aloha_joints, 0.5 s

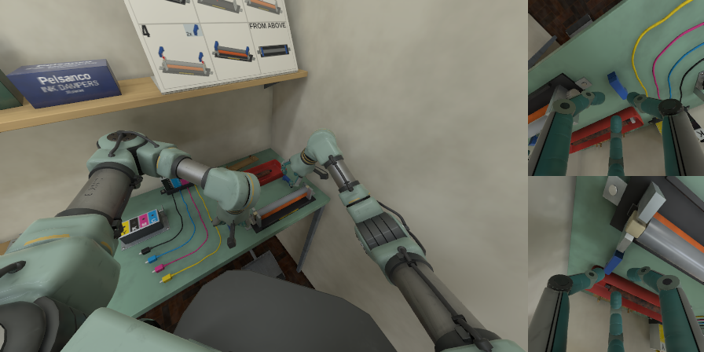R joints 61 -3 -40 65 74 -107 -62, 656 60 70, 30 34 -89, -74 67 0, 38, tips 0 -27 146, 23 13 146, -23 13 147. L joints 87 38 -99 137 115 -132 104, 401 215 72, 27 30 -91, -74 67 0, 37, tips 0 27 147, 23 -13 147, -23 -13 147. Torso joints 337. Base. Head 16 42. Camera 107 24 558, 71 20 -67, 27 -96 0
[1.519, 0.671, -1.722, 2.386, 2.012, -2.302, 1.819, 0.26, 0.000, 0.027, 0.147, 0.023, -0.013, 0.147, -0.023, -0.013, 0.147, 1.072, -0.046, -0.693, 1.138, 1.288, -1.861, -1.082, 0.26, 0.000, -0.027, 0.146, 0.023, 0.013, 0.146, -0.023, 0.013, 0.147, 0.337, 0.000, 0.000, 0.000, 0.271, 0.733]

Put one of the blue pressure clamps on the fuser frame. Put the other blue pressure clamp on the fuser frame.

[1.368, 0.724, -1.679, 2.332, 1.863, -2.304, 1.714, 0.27, 0.000, 0.027, 0.147, 0.023, -0.014, 0.147, -0.024, -0.013, 0.147, 1.074, -0.091, -0.709, 0.956, 1.196, -1.679, -1.245, 0.27, 0.000, -0.027, 0.146, 0.023, 0.013, 0.146, -0.023, 0.013, 0.147, 0.337, 0.000, 0.000, 0.000, 0.271, 0.733]
